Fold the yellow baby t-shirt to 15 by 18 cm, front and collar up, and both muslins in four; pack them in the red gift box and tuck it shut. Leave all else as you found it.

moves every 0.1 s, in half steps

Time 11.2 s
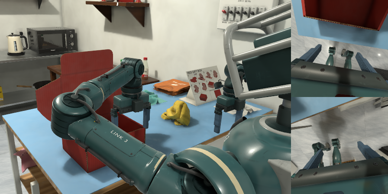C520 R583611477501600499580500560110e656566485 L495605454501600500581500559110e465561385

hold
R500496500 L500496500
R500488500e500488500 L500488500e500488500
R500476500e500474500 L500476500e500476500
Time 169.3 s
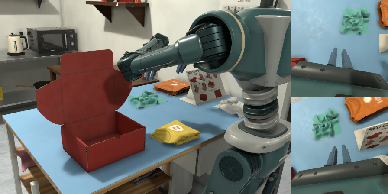C520 R552592614473591533580502560016e641538595 L511592574482591538591501542016e492556485

R500510500e500510500 L500510500e500508500
R500524500e500526500 L500524500e500524500
R500540500e500540500 L500540500e500540500
R500550500e500546500 L500548500e501546498
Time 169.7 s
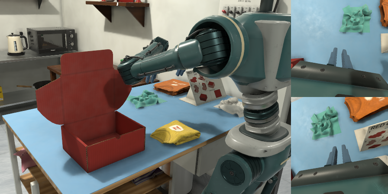C520 R552598614473591533580502560016e641543595 L511598574482591538591501542016e492561485

R500552500e500546500 L500552500e501546498
R500546500e500544500 L500548500e501544498
R500542500e500540500 L500542500e500542500
R500538500e500540500 L500538500e500540500
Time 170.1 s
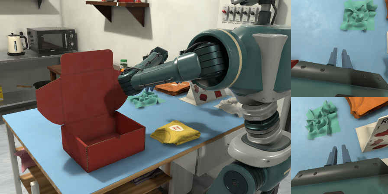C520 R552608614473591533580502560016e641553594 L511608574482591538591501542016e492571485

R500530500e500536500 L500530500e499536502
R500514500e500522500 L502514501e499522502
hold
L500498500
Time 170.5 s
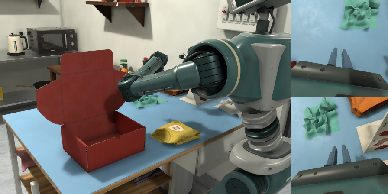C520 R552612614473591533580502560016e641558595 L511612574482591538591501542016e492576485

hold
R500504500
R500502500500500500520 L500502500500500500520
R495502504502502501500 L494504508
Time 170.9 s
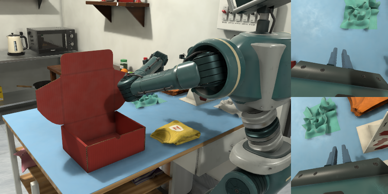C520 R552612614473591533580502560016e641558595 L511612574482591538591501542016e492576485

R489506512502504501500 L488506521503500502500
R484514521503506502500 L482510534506500502500
R481518526506508502500 L477514542506500502500
R478520529506510502500 L475518546508500503500
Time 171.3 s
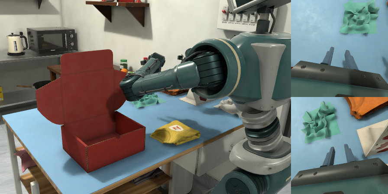C520 R549615619473589537582501557035e637560594 L507615581481589541591500542036e494576488

R477522528505510503500 L475522546509500504500
R480524527505510503500 L477526542507500504500
R482526527506510502500 L481526540508500503500
R483530525508510503500 L482528538509500504500
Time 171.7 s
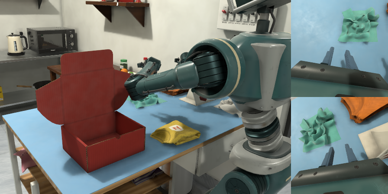C520 R544620625475587542587501550036e631563593 L502620591479586546591500542036e498577492

R485532523508510503500 L481530536509500504500
R485532523506510502500 L483532532508500503500
R485532523505510503500 L485532531508500503500
R487534520503508502500 L488534528505500503500
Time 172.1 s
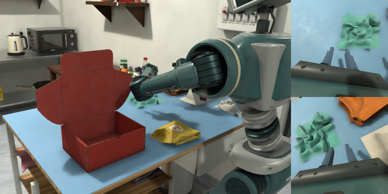C520 R540627630477585548590500543036e625566591 L498627598477583551591499542036e503579496

R490538519 L490536527503500502500
R490542519 L490542522
R492546519 L491546521
R496540514 L496540517
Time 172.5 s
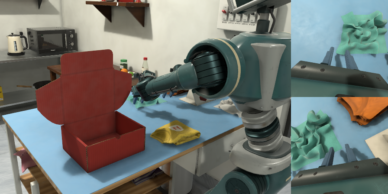C520 R538636635477584549591500542036e620571589 L496636604476582552591500542036e510580501

R498530511 L498528511
R500516507 L498516506
L499506502
hold
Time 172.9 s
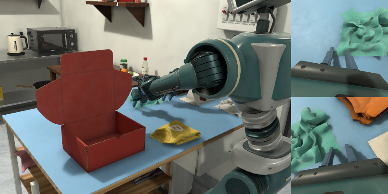C520 R538641636477584549591500542036e618572588 L496641605476582552591500542036e513580503

R500500500
hold
R500502500
R499504502 L499502502
R499506502
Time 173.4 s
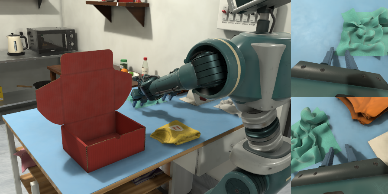C520 R538641637477584549591500542036e618573588 L496641605476582552591500542036e513580503

R499506502
R499504502 L500500500
R501506503 L499502502
R501506503
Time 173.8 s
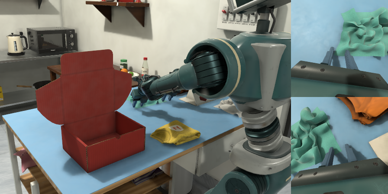C520 R537641637477584549591500542036e618573587 L496641606476582552591500542036e514580504

hold
hold
R500506500500500500464 L502502501500500500464
R496506499 L505502503
R494506498 L507502504
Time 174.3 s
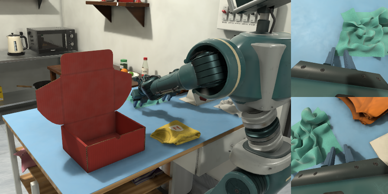C520 R536641637476584549591501542023e617573587 L496641606476582552591500542023e514580504

R495506497 L507500504
R495508497 L507500504
L505502503
L501504503
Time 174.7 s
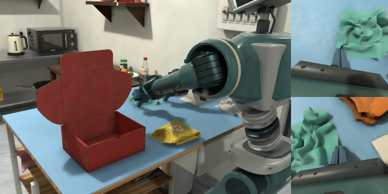C520 R535641636476584550591501542002e616573587 L497641607476582552591500542002e515580505

R500508500
hold
L499506502
hold
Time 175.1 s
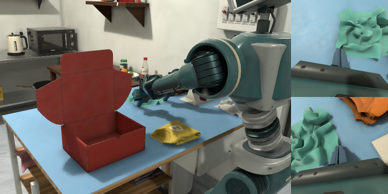C520 R535641637476584550591501542002e616573587 L497641607476582552591500542002e516580505

hold
R502494497 L499492494
R506478492499500497500 L502474487
R508454488 L503454481
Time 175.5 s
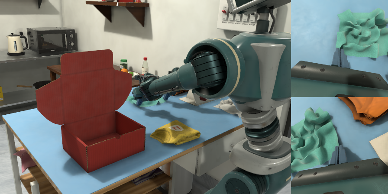C520 R536639636477584549591500542002e617572588 L497639606476582552591500542002e512581503

R511438483 L507440476
R512434482 L507434476497500501500
R512434482498498499500 L509434475496498499500
R513434480497496498500 L510436473497496498500
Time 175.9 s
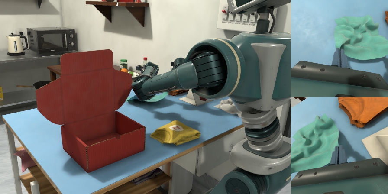C520 R539624631477584549590500543002e623565591 L499623599476583551590500543002e504579497

R512436479497496498500 L510436473497494498500
R512436479498494499500 L512436474495494497500e479474496
R513436477498494499500 L514436476495494497500e481470497
R513436480497494498500 L512436474494494498500
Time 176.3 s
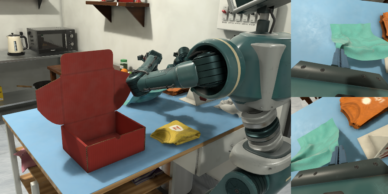C520 R542611626476585547589500546002e629559594 L501610594475584548589500546002e499574495

R512436479497494498500 L512436474494494498500
R512436479497494498500 L511436476495494497500
R512434479497494498500 L512434479495494497500
R512434482497492498500 L512436479495492497500
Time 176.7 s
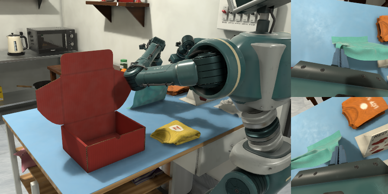C520 R545594621475587543586500551002e632552595 L504594588475587543586500551002e497568496

R509434482495490497500 L512434479495490497500
R508434484493488496500 L510434481495488497500
R508434484493488496500 L509434482495488497500
R511434483493488496500 L509434482495488497500
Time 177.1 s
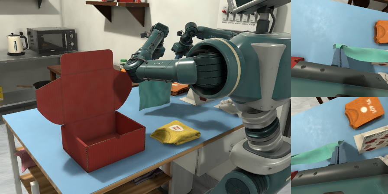C520 R547580617474589537581499558002e634545595 L506579584474589537581500558002e497561498

R510436485495488497500 L509436482493488496500e506456516
R508448488497490498500 L506448487495490497500e504458512
R503462492497494498500 L503462492497492498500e504472508
R501480496 L502480497
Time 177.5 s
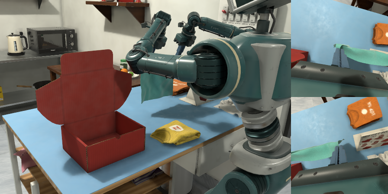C520 R548570615474591533577500563002e634540595 L508569581473591532577500563002e498553501

hold
hold
R499502502500498500500
hold
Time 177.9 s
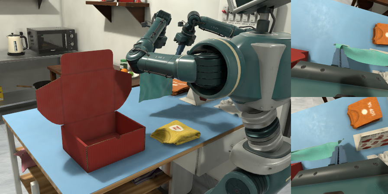C520 R548569615474591532577500564002e634540595 L508568581473591532577500564002e498553501

hold
hold
hold
hold
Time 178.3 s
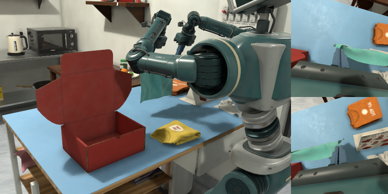C520 R548569615473591532577500564002e634540595 L508569581473591532577500564002e498553501

hold
hold
hold
hold
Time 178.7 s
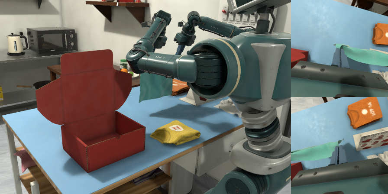C520 R548569615474591532577500564002e634540595 L508569581473591532577500564002e498553501

hold
hold
hold
hold
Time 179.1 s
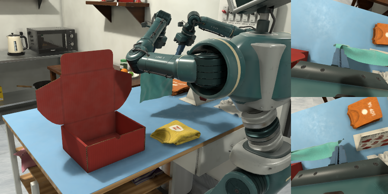C520 R548569615474591532577500564002e634540595 L508569581473591532577500564002e498553501

R507498490 L505498489
R515496481 L510498478e486498486
R523494469 L516498465e477490477
R527496460 L520498456e473486472
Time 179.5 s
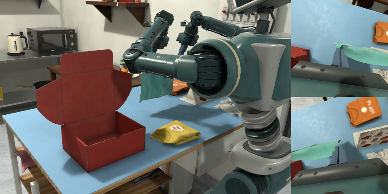C520 R552568610473591532577500564002e637540595 L510568575473591533577500564002e495552498

R528496458 L522500452e476490475
R528498458500500500500 L524500453e479488477
R528500458 L524500456500498500500e477480473
R529500459 L524500456e479476474
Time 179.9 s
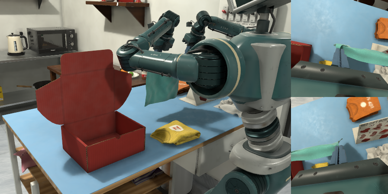C520 R558568600473591533577500564002e643540595 L516568565472590533577500564002e490548492

R528500458498500499500 L524502456498500499500e484478477
R529502457497500498500 L524502456497500498500e484480477
R529506457497500498500 L525506454495500497500e487476480
R528508458495500497500 L525508454495500497500e489476481
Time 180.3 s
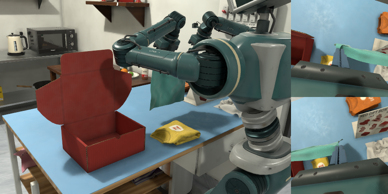C520 R564569591474592531577500564002e647540595 L521569555474591531577500564002e487543487

R528512458495500497500 L527512456496500495500e491480482
R528514458496500495500 L526514457496500495500e490474479
R528518458496500495500 L526518457495500497500e490474479
R527518460495500497500 L527518460495500497500e492478483
